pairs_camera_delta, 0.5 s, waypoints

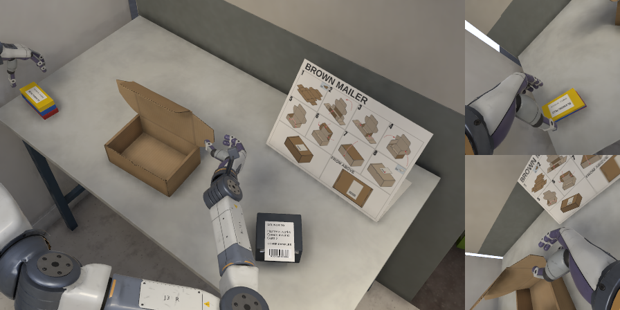R -39 -35 1327, -54 -54 65, 81 -11 58, 46, tips 15 16 124, 24 77 125, 6 78 125, -10 40 66, -21 39 59. L -657 -255 1577, -1 62 79, -72 54 -43, 92, tips 15 6 124, 21 -100 125, 4 -102 125, -13 -100 122, -28 -97 106. Base. Camera 1219, 0 -62 -79

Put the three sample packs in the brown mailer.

R: position x=+0 y=+0 z=+0 rotation rx=-0.1 ry=+0.1 rz=+0.0 grip=-1 thumb thumb_x=+1 thumb_y=-1 thumb_z=+0 index index_x=+0 index_y=+0 index_z=+0 middle middle_x=+0 middle_y=+1 middle_z=+1 ring ring_x=+0 ring_y=+1 ring_z=+0 little little_x=+0 little_y=+0 little_z=+0 | L: position x=+10 y=+57 z=+51 grip=-18 thumb thumb_x=+0 thumb_y=-10 thumb_z=+0 index index_x=+0 index_y=+9 index_z=+0 middle middle_x=+0 middle_y=+9 middle_z=+0 ring ring_x=+0 ring_y=+10 ring_z=+0 little little_x=+0 little_y=+8 little_z=+2
